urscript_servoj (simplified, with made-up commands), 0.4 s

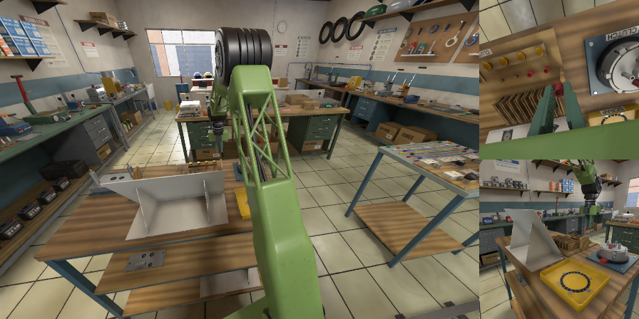R joints 3 32 96 1 52 9, 859 -41 135, 1 1 -100, -22 -98 -1, 17. Torso joints 540. Base. Head -22 32. Camera 23 161 623, 78 -31 -54, -37 -93 0
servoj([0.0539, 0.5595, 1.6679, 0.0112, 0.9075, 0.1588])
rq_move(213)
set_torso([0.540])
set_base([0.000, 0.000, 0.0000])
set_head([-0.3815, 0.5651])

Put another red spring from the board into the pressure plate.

servoj([0.1827, 0.5412, 1.7058, 0.0071, 0.8905, 0.0325])
rq_move(228)
